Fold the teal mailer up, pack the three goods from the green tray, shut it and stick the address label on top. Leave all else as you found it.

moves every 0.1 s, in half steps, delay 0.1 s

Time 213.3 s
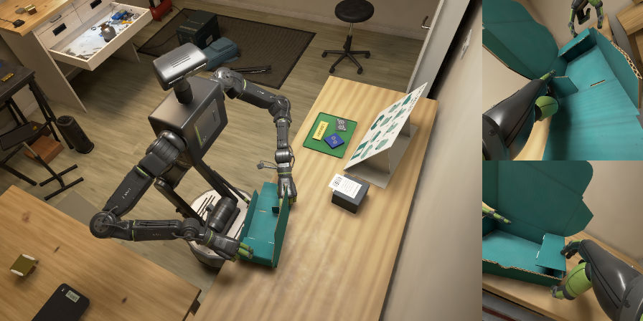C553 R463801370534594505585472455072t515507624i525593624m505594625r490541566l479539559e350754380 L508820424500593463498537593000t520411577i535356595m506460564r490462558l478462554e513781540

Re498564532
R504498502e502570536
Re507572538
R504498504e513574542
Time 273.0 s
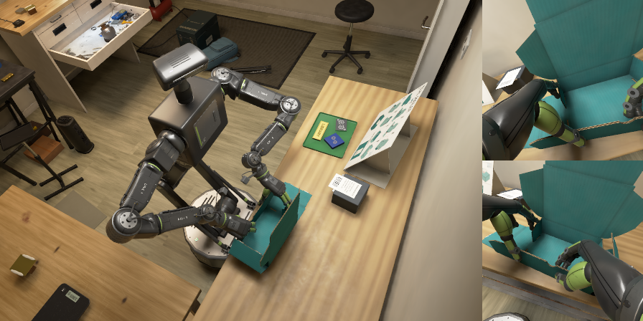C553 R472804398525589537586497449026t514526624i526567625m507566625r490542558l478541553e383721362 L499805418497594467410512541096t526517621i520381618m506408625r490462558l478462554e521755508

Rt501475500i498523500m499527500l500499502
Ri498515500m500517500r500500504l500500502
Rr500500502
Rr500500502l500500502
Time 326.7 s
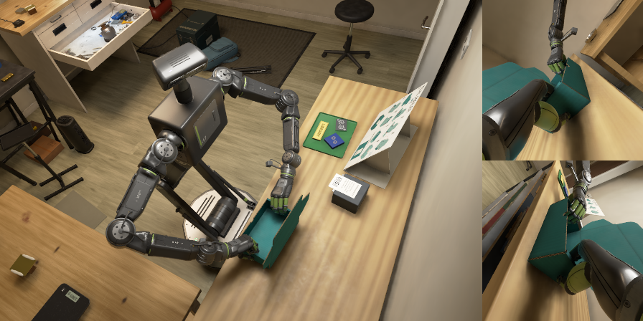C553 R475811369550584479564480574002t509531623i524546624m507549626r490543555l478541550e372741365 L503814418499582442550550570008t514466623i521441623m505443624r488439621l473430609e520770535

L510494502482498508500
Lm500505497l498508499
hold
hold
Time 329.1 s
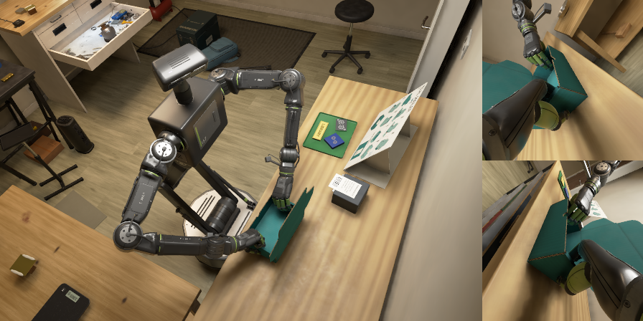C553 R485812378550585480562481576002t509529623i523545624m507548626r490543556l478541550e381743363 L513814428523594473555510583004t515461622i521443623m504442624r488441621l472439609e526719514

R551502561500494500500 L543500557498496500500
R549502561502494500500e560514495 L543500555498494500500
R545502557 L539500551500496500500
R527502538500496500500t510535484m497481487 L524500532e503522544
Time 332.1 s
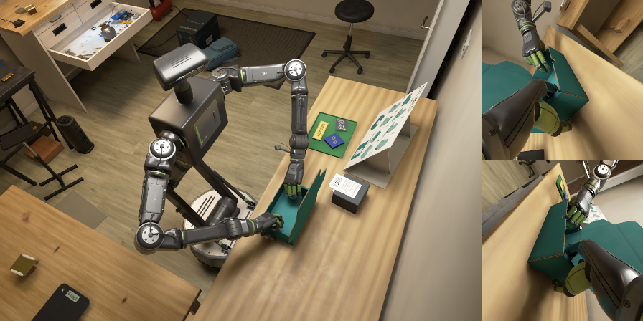C553 R498810392551584482559481578042t515519625i524575626m506576625r489540568l479540560e395744361 L523814441524593474553510584041t515482624i521425625m504425625r488425622l473422610e529726533

R496476502r501501504 L500480502
R492438496 L500460504
R480412486 L500450510
R462414479r500500498 L498448514
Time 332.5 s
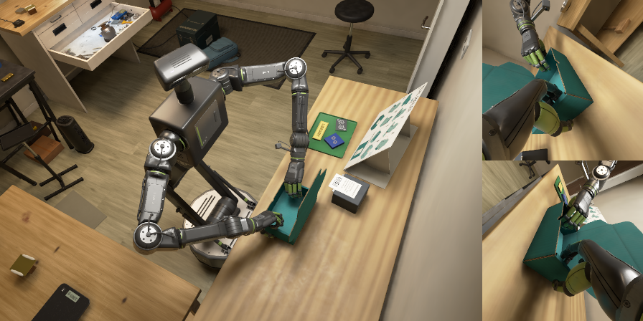C553 R497802391550585482559481578042t515519625i524575626m506576625r490540571l479540560e390740361 L524809441524593474553510584041t515482624i521425625m504425625r488425622l473422610e529721535

R446434465r500500495 L498450518
R437454453 L500452520
R431470447r500500498 L502452522e494480532
R431478445r500500499 L502456522e494480532
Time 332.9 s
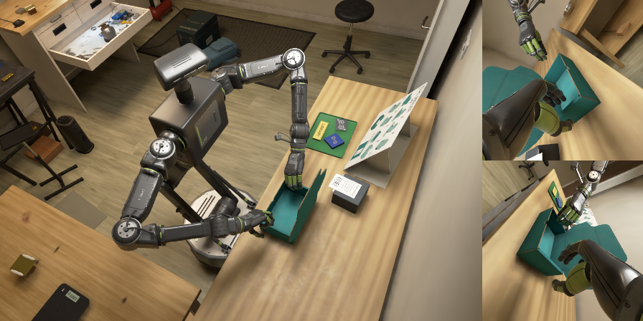C553 R484789382550585482559481578042t515519625i524575626m506576625r490540567l479540560e373735364 L524798444524593474553510584041t515482624i521425625m504425625r488425622l473422610e528715542

R455488461 L500470516e496490522
R484496488 L500488508e498496508
Le500502500
R502496502500500500500
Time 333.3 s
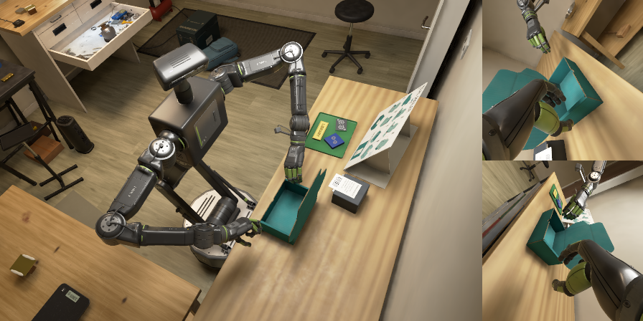C553 R476787375550585483559481578042t515519625i524575626m506576625r490540567l479540560e367734366 L524793447524593474553510584041t515482624i521425625m504425625r488425622l473422610e527714545

R500496502
hold
hold
hold
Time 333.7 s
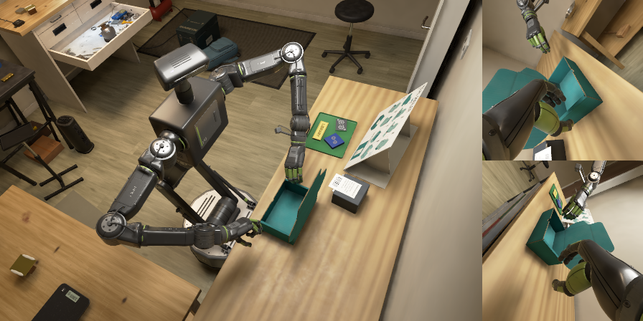C553 R476787375550585483559481578042t515519625i524575626m506576625r490540567l479540560e367734366 L524793447524593474553510584041t515482624i521425625m504425625r488425622l473422610e527714545

L498498504
L498498506
hold
hold
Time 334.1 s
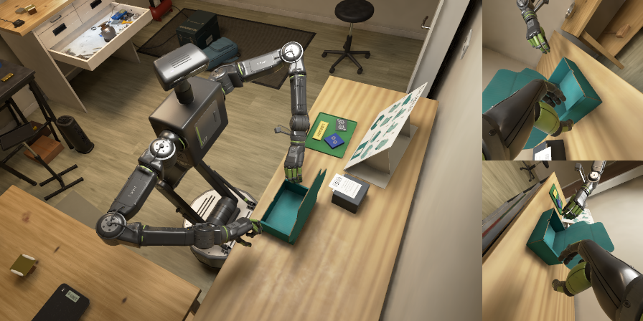C553 R476787375550585483559481578042t515519625i524575626m506576625r490540567l479540560e367734366 L524793447524594474553510584041t515482624i521425625m504425625r488425622l473422610e527714545

L506476510500490504500t500502500i500497500m500497500r500497500l500498500
L514458518500478506500t500514500i500485500m500485500r500486500l500486499
L520466524500470508500t500523500i500479501m500478501r500482501l500480496
L520486524502468510500i500483500m500481500r500482500l500484495e482446494
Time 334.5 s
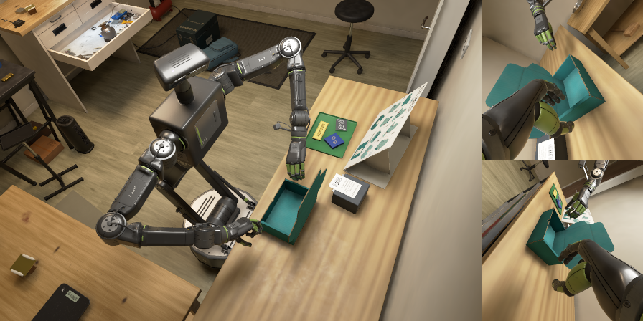C553 R476787375550585483559481578042t515519625i524575626m506576625r490540567l479540560e367734366 L527787450523594477539512591067t515494625i521411626m504412626r488413622l472408608e524705547

L516494518502474508500i500490500r500488499e484456488
L510498512502482504500e488468486
L508500510502488502500e488470482
L506498510500488504500e490476488
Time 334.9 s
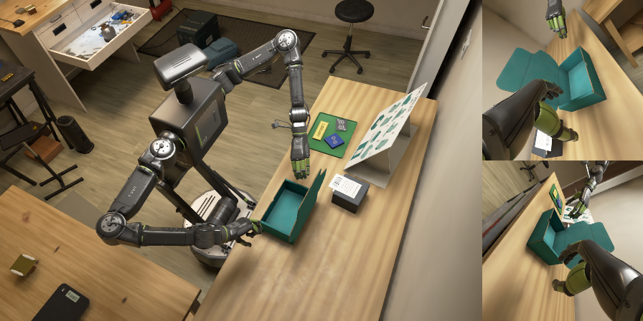C553 R476787375550585483559481578042t515519625i524575626m506576625r490540567l479540560e367734366 L530787453522596482524513596088t515505624i521401626m504402625r488401622l473403606e521697544

L506498512500488504500e498498506
L510498514500484504500e508524530
L520496520500474506500e515556554
L526496526502466508500e515570564
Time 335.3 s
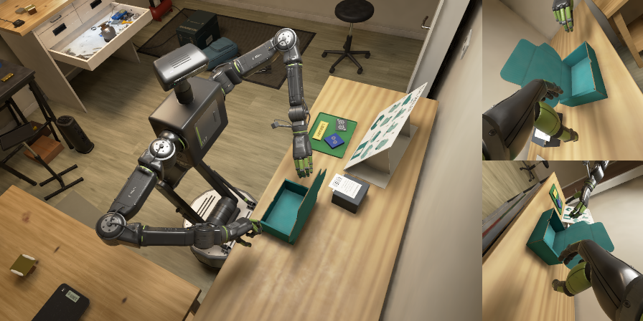C553 R476787375550585483559481578042t515519625i524575626m506576625r490540567l479540560e367734366 L531787455521596484514513598088t515505624i521401626m504402625r488401622l473403606e521698547

L528496528502464510500e509566556
L526498526500464510500e505560542
L526498526500464510500e502544530
L526498526502464510500
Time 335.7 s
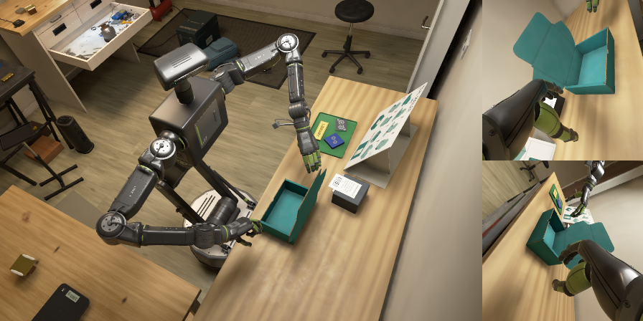C553 R476787375550585483559481578042t515519625i524575626m506576625r490540567l479540560e367734366 L537787461517598491486512598088t515505624i521401626m504402625r488401622l473403606e524712559

L524498526502466510500
L524500528502466510500
L526500530502466508500
L530500532502464510500
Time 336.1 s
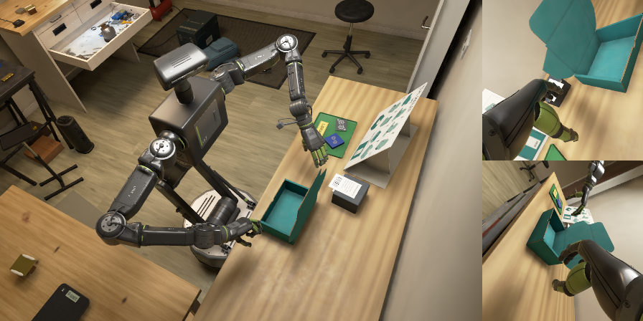C553 R476787375550585483559481578042t515519625i524575626m506576625r490540567l479540560e367733366 L544787468510599496456508589088t515505624i521401626m504402625r488401622l473403606e523716564

L532500536500464510500
L537504543502468510500
L547508557502472510500e490500520
L553514569502480510500
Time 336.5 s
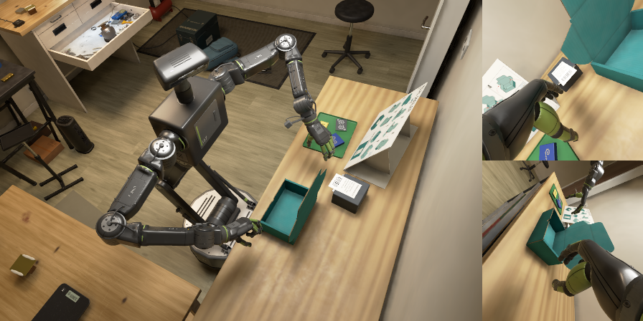C553 R476787375550585483559481578042t515519625i524575626m506576625r490540567l479540560e367734366 L552789477502600499435502576088t515505624i521401626m504402625r488401622l473403606e521717568

L555518577502498506500
L555524583500516502500e477532550
L557526585500524500500e477540548
L557526587500526500500e479532538
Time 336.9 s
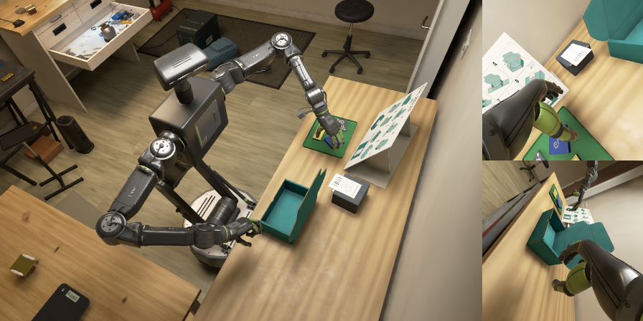C553 R476787376550585483559481578042t515519625i524575626m506576625r490540567l479540560e367734366 L565794495499600500440500580088t515505624i521401626m504402625r488401622l473403606e517723579

L555526583500526498500e486524524
L545522569498524498500
L524510536
hold
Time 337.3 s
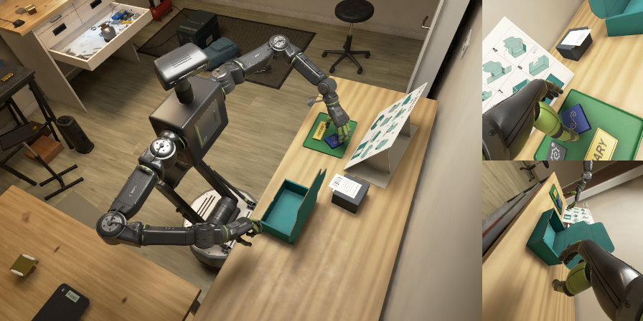C553 R476787376550585483559481578042t515519625i524575626m506576625r490540567l479540560e367734366 L575799509499600499452501588088t515505624i521401626m504402625r488401622l473403606e514728582

hold
hold
hold
hold
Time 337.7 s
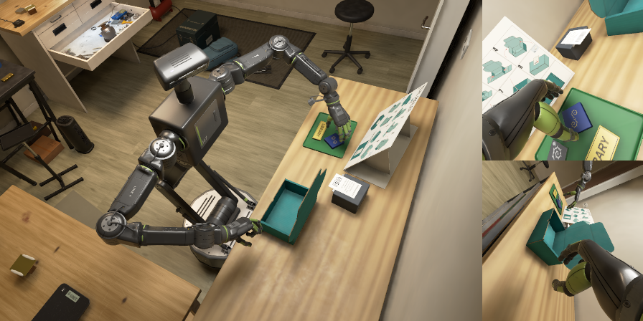C553 R476787376550585483559481578042t515519625i524575626m506576625r490540567l479540560e367734366 L575799509500600499453500588088t515505624i521401626m504402625r488401622l473403606e515728582

L498498500
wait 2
L500524506500504500500
L504550512500506500500
L504562512500504500500
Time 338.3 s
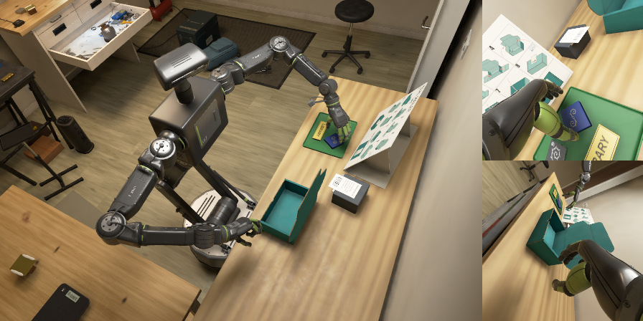C553 R476787375550585483559481578042t515519625i524575626m506576625r490540567l479540560e367734366 L575804510499600500455500589088t515505624i521401626m504402625r488401622l473403606e515730581

L502556508
L500534504
hold
hold
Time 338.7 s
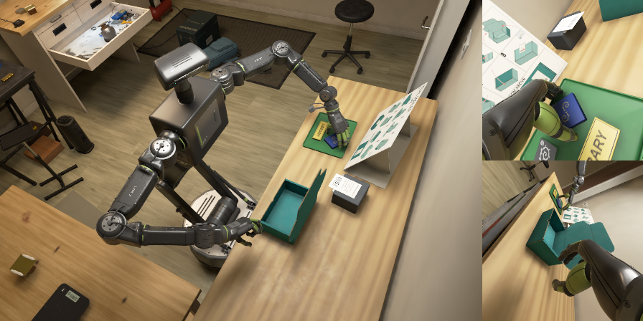C553 R476787376550585483559481578042t515519625i524575626m506576625r490540567l479540560e367734366 L576813511499600500455500590088t515505624i521401626m504402625r488401622l473403606e516734580

hold
hold
hold
L498500500500502500500
L498504500
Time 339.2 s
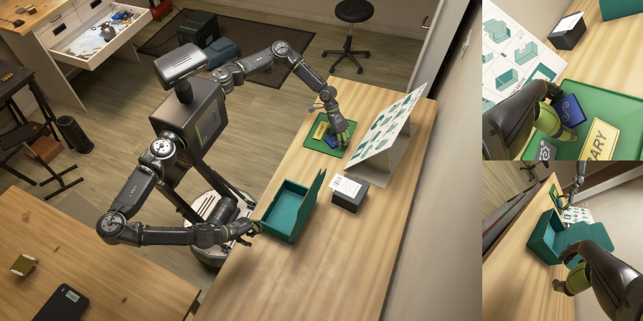C553 R476787376550585483559481578042t515519625i524575626m506576625r490540567l479540560e367734366 L576812511500600500456500590088t515505624i521401626m504402625r488401622l473403606e516734580

L498506502
L500506502
L500508500
L498508500
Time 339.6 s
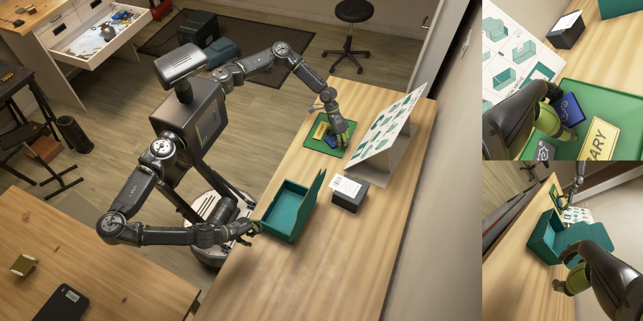C553 R476787376550585483559481578042t515519625i524575626m506576625r490540567l479540560e367734366 L576815511500600500456500590088t515505624i521401626m504402625r488401622l473403606e517735579

L498506500
L498506500
L498504500
Lm500499500
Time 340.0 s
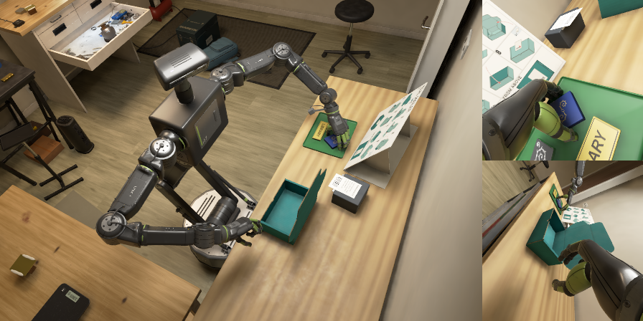C553 R476787376550585483559481578042t515519625i524575626m506576625r490540567l479540560e367734366 L576816510500600499456501590088t515505624i521401626m504402625r488401622l473403606e517736579

L498498502
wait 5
Lt500495500i500504500m500505500r500505500l499505502
hold
Lt500495500m500505500r500505500l500505502
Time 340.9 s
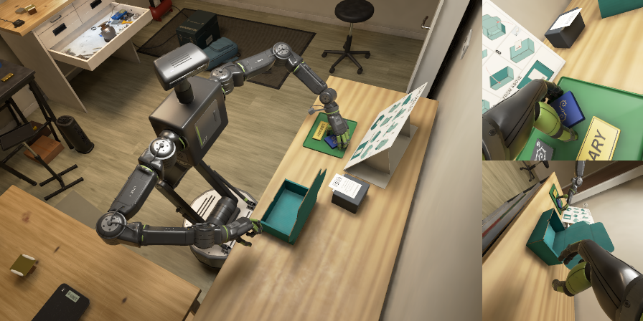C553 R476787376550585483559481578042t515519625i524575626m506576625r490540567l479540560e367734366 L576816511500600500456500590082t515501624i521405626m504404625r488405621l473409608e517736579

Lt500495500i500503500m500505501r500505500l500505501
Lt500495500i500503500m500505501r500505500l500504500
Lt500495500i500503500m500505500r500505500l499502500
Lt500496500i500503500m500505500r500505500l499499499
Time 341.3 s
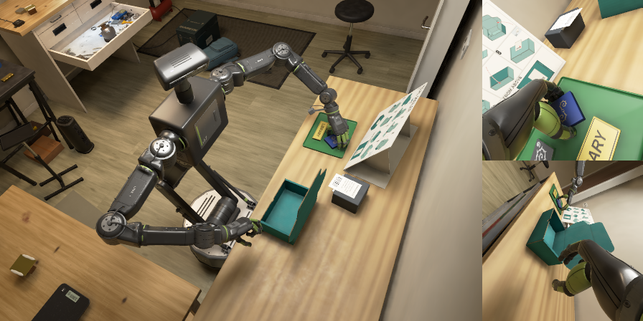C553 R476787376550585483559481578042t515519625i524575626m506576625r490540567l479540560e367734366 L576816510500600499456500590073t515496624i521408626m504408626r488410621l474417611e517736579

Lt500496500i500503500m500505500r499505500l499497498
Lt500495500i500503500m500505500r499500500l499497498
Lt499501500i500503500m500505500l499492498
Li500503500m500500499
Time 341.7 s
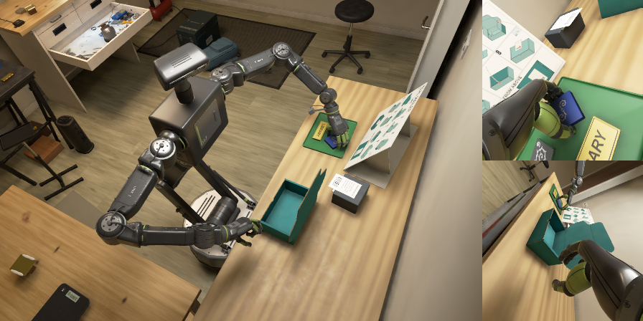C553 R476787375550585483559481578042t515519625i524575626m506576625r490540567l479540560e367734366 L576816510500600499456500590068t516494624i521411626m504412625r487412621l473416611e517736579

Lt500496500i501500500m500501500r500501500
Lt501487500i500502500m500501500
L498498502t501481499i500506500m500504500r501502500
Lt501481499i500508500m500505500r501503500
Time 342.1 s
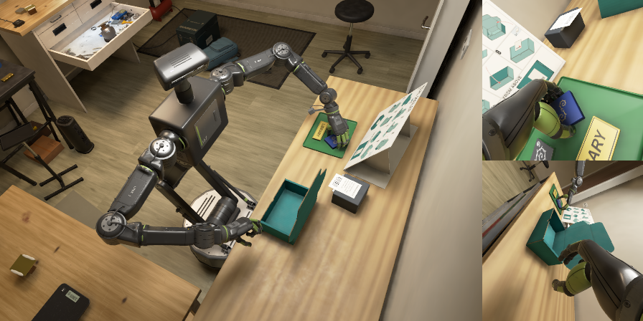C553 R476787376550585483559481578042t515519625i524575626m506576625r490540567l479540560e367734366 L576816511500600500456500590066t515493624i521411626m504412625r487412621l473410609e517736579

Li500510500m500507500
Lr500503500
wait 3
L498488500
L498474502
L498454500
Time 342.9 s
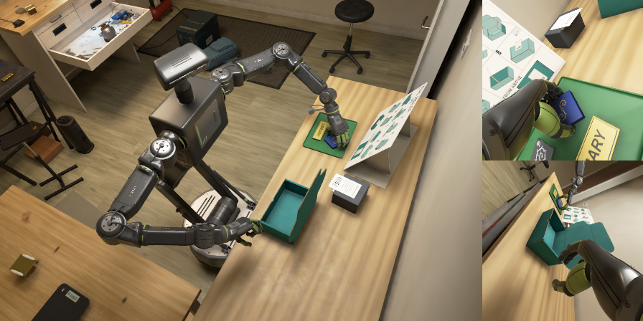C553 R476787376550585483559481578042t515519625i524575626m506576625r490540567l479540560e367734366 L575814511500600500456500590065t516492625i521412626m504412626r487413622l473410609e516735580

L498442500500498498500
L498438500
L498444500502500500500
L498464500
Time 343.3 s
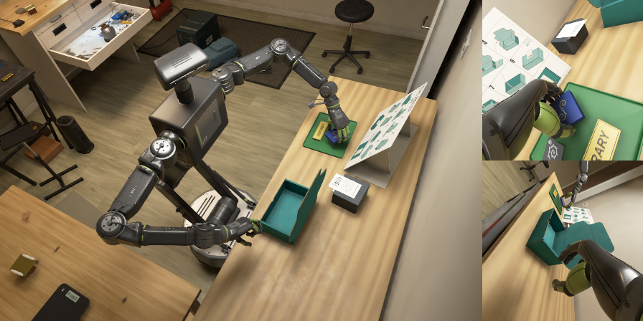C553 R476787376550585483559481578042t515519625i524575626m506576625r490540567l479540560e367734366 L575803510500600500456500590065t516492625i521412626m504412626r487413622l473410609e514731582

hold
hold
hold
L476486468500490500500
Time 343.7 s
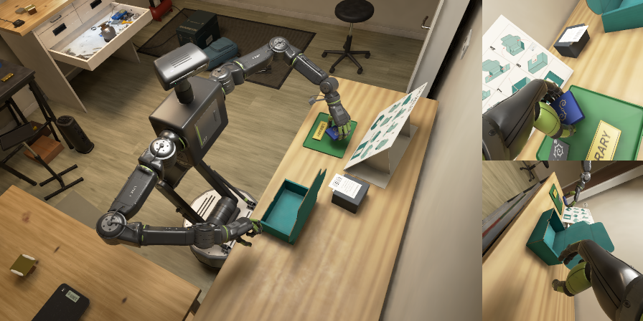C553 R476787376550585483559481578042t515519625i524575626m506576625r490540567l479540560e367734366 L576800510500600501456500590065t516492625i521412626m504412626r487413622l473410609e514730583

L453474433500482500500e508472486
L441470419500480500500e512468480
L441472419500478500500e516472472
L443472419500478500500e520472464
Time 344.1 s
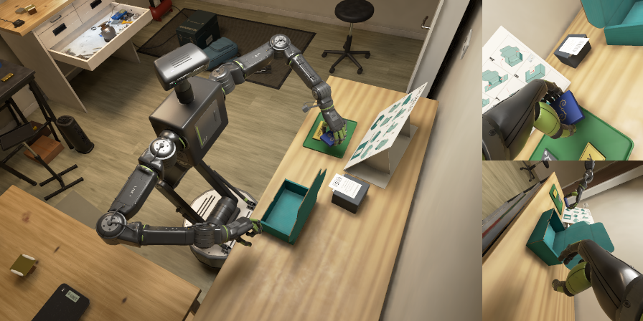C553 R476787376550585483559481578042t515519625i524575626m506576625r490540567l479540560e367734366 L566795497500600500445500583065t516492625i521412626m504412626r487413622l473410609e516726580

L445472421500478500500
L445474421500480500500
L443480421498482500500
L443486421498484500500
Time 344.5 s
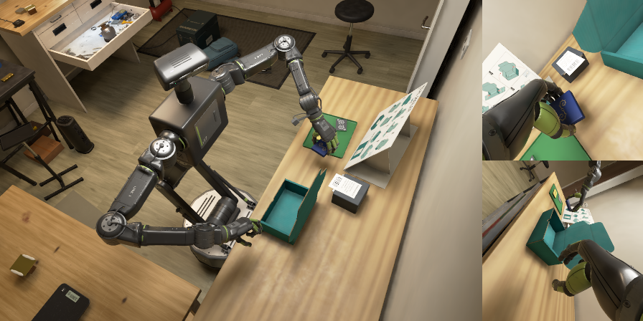C553 R476787375550585483559481578042t515519625i524575626m506576625r490540567l479540560e367734366 L552790477500600500432500573065t516492625i521412626m504412626r487413622l473410609e522721567

L443492419500486500500e529490416
L441496419500488500500e525488410
L441498419498488502500e519490406
L441498421500488502500
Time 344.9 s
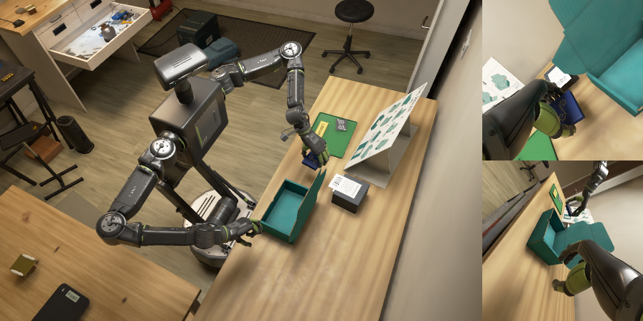C553 R476787375550585483559481578042t515519625i524575626m506576625r490540567l479540560e367734366 L539789458500600500425500566065t516492625i521412626m504412626r487413622l473410609e527718548

L443496421500490500500
L445498419498492500500
L445500419498494500500e495502398
L447498419500496500500e487500396
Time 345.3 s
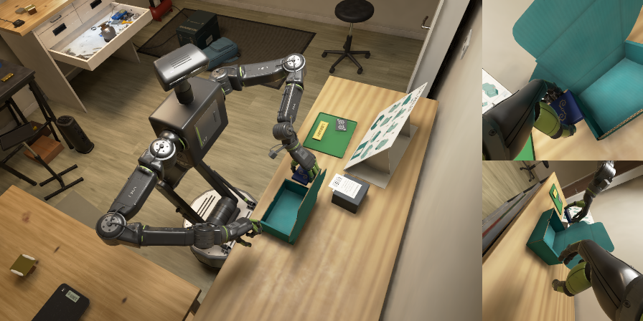C553 R476787375550585483559481578042t515519625i524575626m506576625r490540567l479540560e367734366 L528789442500600500421500561065t516492625i521412626m504412626r487413622l473410609e528719532

L447498417e481504400
L447502417e475508404
L451508421e471512410
L461534437
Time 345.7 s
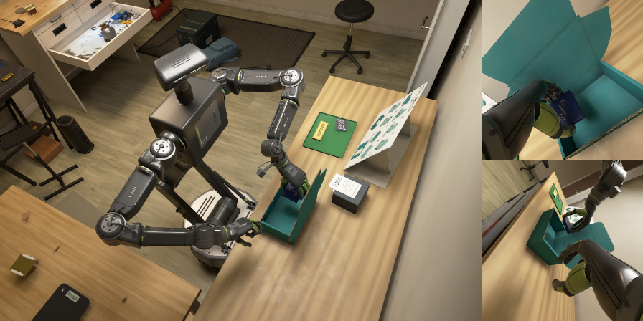C553 R476787375550585483559481578042t515519625i524575626m506576625r490540567l479540560e367734366 L516790421500600501420500560065t516492625i521412626m504412626r487413622l473410609e523720505

L473564456
L486584480
L496590498e492554478
L500574504
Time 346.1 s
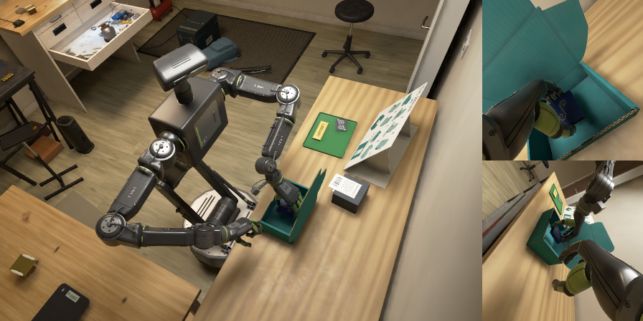C553 R476787375550585483559481578042t515519625i524575626m506576625r490540567l479540560e367734366 L512805414500600501420500560065t516492625i521412626m504412626r487413622l473410609e520728497

L500548504
L498524504
hold
hold
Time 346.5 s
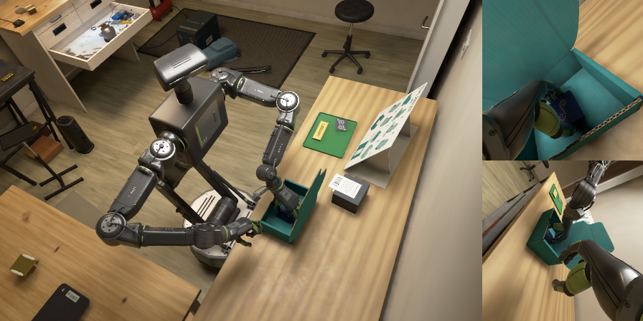C553 R476787375550585483559481578042t515519625i524575626m506576625r490540567l479540560e367734366 L512815415500600500420500560065t516492625i521412626m504412626r487413622l473410609e519736496

L500496502
hold
L500502502t499482499i499509500m501506499r500503500
L500506502
L500508504
L500508504500498500500
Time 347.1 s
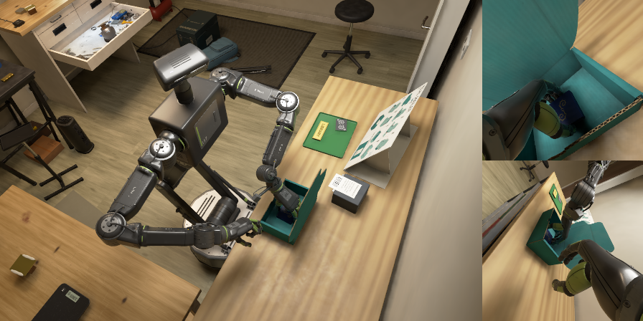C553 R476787375550585483559481578042t515519625i524575626m506576625r490540567l479540560e367734366 L512816414500600500420500560065t516492625i520412626m504413625r487413622l473410609e519737496

L498496502500500500500
L498496504
hold
hold
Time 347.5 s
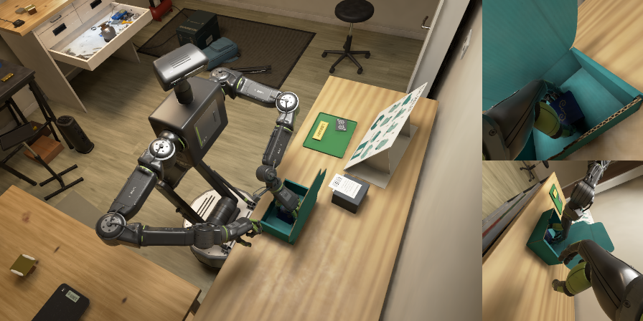C553 R476787375550585483559481578042t515519625i524575626m506576625r490540567l479540560e367734366 L512816415501600500420500560065t515492625i520412626m504413625r487413622l473410609e519737496

hold
hold
Lt500487499i500506500m500504500r500502500
L500498502500498500500t500496500i500502500m500501500r500501500
L500496502t500501500i500499500m500499500r500499500l500499500
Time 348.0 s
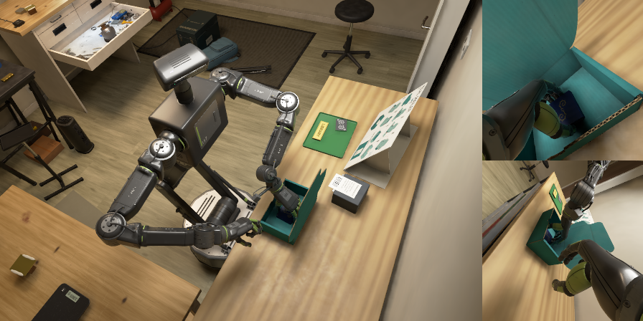C553 R476787375550585483559481578042t515519625i524575626m506576625r490540567l479540560e367734366 L512816415501600500420500560066t516493625i521412626m504412625r487413622l473410609e519737496

Lt500503500i500497500m500497500r500496500l500497499
Lt500504500i500495500m500495500r500495500l500496499
hold
Lt500503500i500499500m500498500r500497500
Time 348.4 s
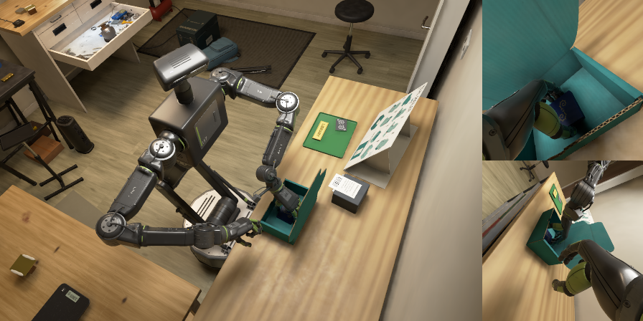C553 R476787375550585483559481578042t515519625i524575626m506576625r490540567l479540560e367734366 L512815415501600500420500560073t516496625i521408626m504408625r487409622l473408608e519737496

hold
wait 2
L500490504
L500462504
L498436504
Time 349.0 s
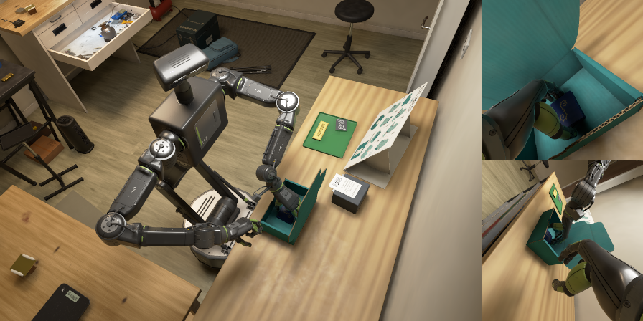C553 R476787375550585483559481578042t515519625i524575626m506576625r490540567l479540560e367734366 L512814415501600500420500559076t516499625i521408626m504407625r487407622l473408608e519736496

L496426504500502502500e504452508
L498424504t499500500
L498426504
L498432504
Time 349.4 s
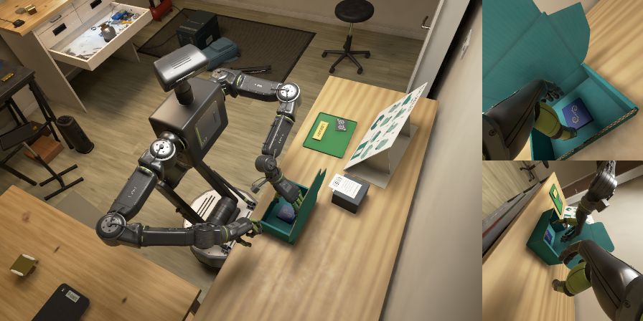C553 R476787375550585483559481578042t515519625i524575626m506576625r490540567l479540560e367734366 L512796415500600500420500560076t515499625i521408626m504407625r487407622l473408608e520725499

L500460504
hold
hold
hold
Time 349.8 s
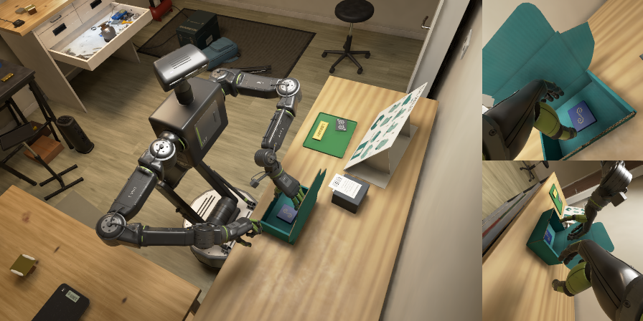C553 R476787375550585483559481578042t515519625i524575626m506576625r490540567l479540560e367734366 L512791415500600500420500560076t515499625i521408626m504407625r487407622l473408608e520722500

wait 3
L500498504
hold
hold
L502496510m500501500r500501500l500501501
L517494542500498500500t500490500i500510500m500505500r500510500l500505501e516492534
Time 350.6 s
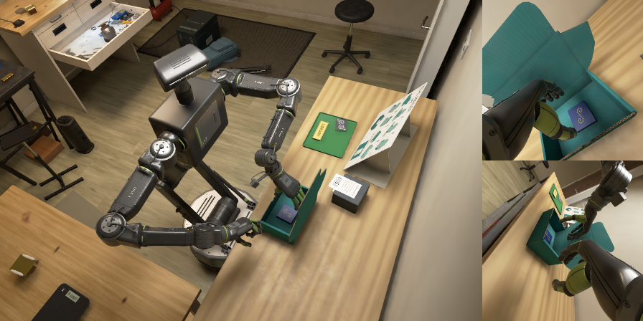C553 R476787375550585483559481578042t515519625i524575626m506576625r490540567l479540560e367734366 L512791415500600500420499560076t515499625i521408626m504407625r487407622l473408608e520722500

L535494578500496500500e527486568
L543494595498494500500t500496500i500504500m500505500r500505500l499505500e529486586
L541494597t500497500i500502500m500505500r500502500e523490588
L541492595500496500500t500499500m500505500e517490590
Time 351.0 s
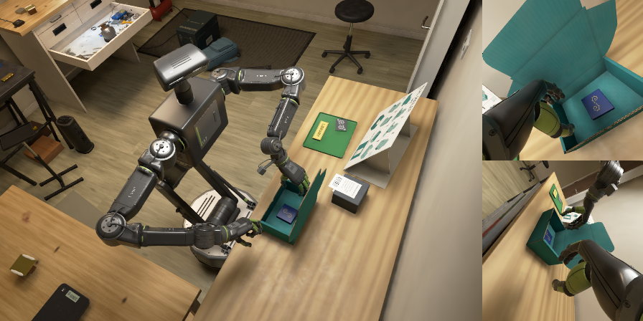C553 R476787376550585483559481578042t515519625i524575626m506576625r490540567l479540560e367734366 L521790434500600499418500557061t515491625i521416626m504414625r487415622l472415609e527719519

L541494595502496500500t501492500i500505500m500501500
L541494593502496500500t501500500i501500500m500501500
L543492595500494500500t501489499i500506500m500504500
L543494595500494500500t500503500i500498500m500501500e493498600
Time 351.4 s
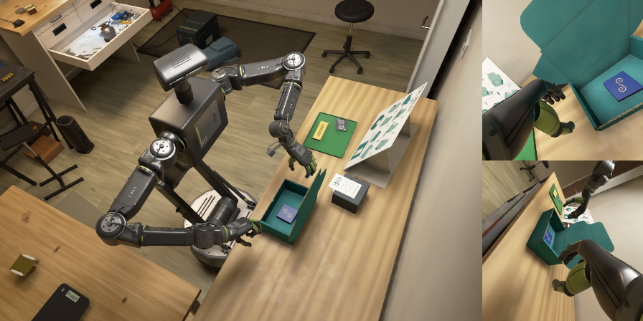C553 R476787375550585483559481578042t515519625i524575626m506576625r490540567l479540560e367734366 L529789452500600500416500555055t516487625i521419626m504416625r487416622l472415609e529719535

L541494595t499503500e485496598
L541494595502496500500t499506500m500499500e479500598
L541496595e471502594
L541498595500496500500
